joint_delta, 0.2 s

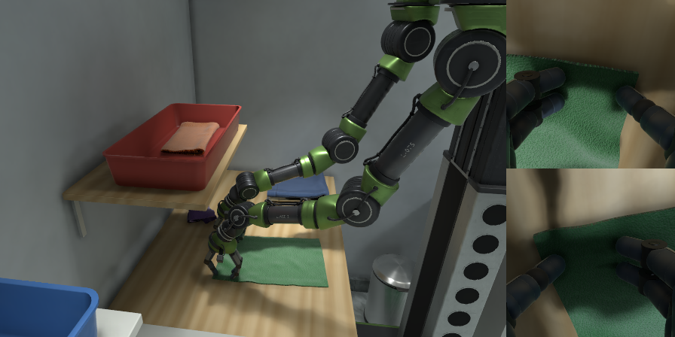R joints -15 22 52 -18 -38 -152, 623 -98 20, -3 0 -100, -100 4 3, 41, tips 0 -30 145, 12 29 146, -12 28 147. L joints -16 19 56 -18 -39 -152, 607 92 20, -2 0 -100, 100 3 -2, 41, tips 0 30 146, 12 -29 147, -12 -29 147. Torso joints 732. Base. Camera 392 937 806, 13 -89 -43, -99 -14 0

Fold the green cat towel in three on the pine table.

R499502490493508507499t500500500i500500500m500500500 L500502496500502501502t500501500i500499500m500500501 B500500500
